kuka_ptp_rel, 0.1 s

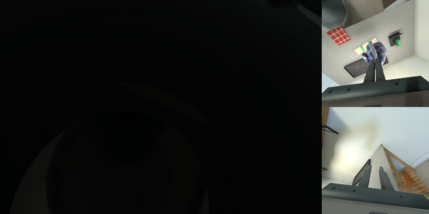R joints -25 53 -29 135 -47 -27 -38, 430 -221 903, 88 40 -24, -2 -47 -88, 29. L joints 105 76 -82 136 90 -102 51, 455 409 1175, 30 14 -94, 9 98 17, 4. Torso joints 775. Base. Camera 171 662 1378, 55 -50 -67, -70 -71 -5

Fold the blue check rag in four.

R: PTP_REL {A1 -0.08, A2 -0.01, A3 0.02, A4 0.06, A5 -0.07, A6 -0.02, A7 -0.01}
L: PTP_REL {A1 0.03, A2 0.08, A3 0.03, A4 0.08, A5 0.04, A6 -0.01, A7 0.00}
L: GRIP(6.6)
SET_base({forward 2.6, left -23.4, turn_left 1.70})
